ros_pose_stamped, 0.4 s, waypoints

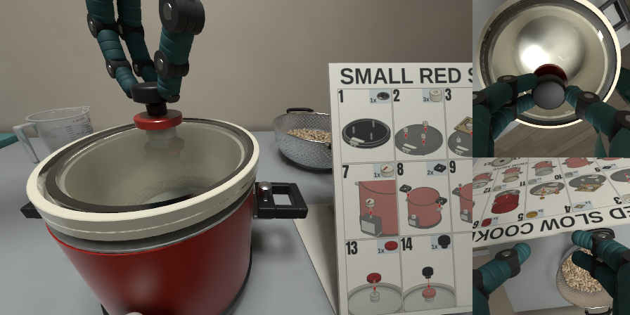R 437 -373 302, 0 0 -100, 11 99 0, 40, tips 0 -29 146, 12 28 147, -12 28 146. L 377 54 254, 0 1 -100, -69 -72 0, 26, tips 0 21 144, 12 -21 146, -12 -23 146. Base. Head -4 29. Camera 198 -6 272, 87 -6 -48, -7 -100 0
right_pose: {position: {x: 0.4366, y: -0.3732, z: 0.3021}, orientation: {x: 0.055, y: 0.998, z: -0.001, w: 0.001}}
right_gripper: {position: 0.0404}
right_thumb: {thumb_x: 0.0000, thumb_y: -0.0294, thumb_z: 0.1457}
right_index: {index_x: 0.0115, index_y: 0.0280, index_z: 0.1466}
right_middle: {middle_x: -0.0115, middle_y: 0.0282, middle_z: 0.1462}
left_pose: {position: {x: 0.3770, y: 0.0536, z: 0.2536}, orientation: {x: -0.929, y: 0.371, z: 0.002, w: 0.002}}
left_gripper: {position: 0.0257}
left_thumb: {thumb_x: 0.0000, thumb_y: 0.0211, thumb_z: 0.1443}
left_index: {index_x: 0.0115, index_y: -0.0207, index_z: 0.1456}
left_middle: {middle_x: -0.0115, middle_y: -0.0227, middle_z: 0.1461}
base: {forward: 0.0000, left: 0.0000, turn_left: 0.000}
head: {pan: -0.069, tilt: 0.505}

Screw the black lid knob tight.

right_pose: {position: {x: 0.4366, y: -0.3729, z: 0.3019}, orientation: {x: 0.055, y: 0.998, z: -0.001, w: 0.001}}
right_thumb: {thumb_x: 0.0000, thumb_y: -0.0290, thumb_z: 0.1450}
right_index: {index_x: 0.0115, index_y: 0.0276, index_z: 0.1463}
right_middle: {middle_x: -0.0115, middle_y: 0.0283, middle_z: 0.1462}
left_pose: {position: {x: 0.3755, y: 0.0563, z: 0.2526}, orientation: {x: -0.654, y: 0.757, z: 0.003, w: -0.001}}
left_gripper: {position: 0.0109}
left_thumb: {thumb_x: 0.0000, thumb_y: 0.0100, thumb_z: 0.1403}
left_index: {index_x: 0.0115, index_y: -0.0138, index_z: 0.1436}
left_middle: {middle_x: -0.0115, middle_y: -0.0125, middle_z: 0.1431}
base: {forward: 0.0001, left: 0.0000, turn_left: 0.000}
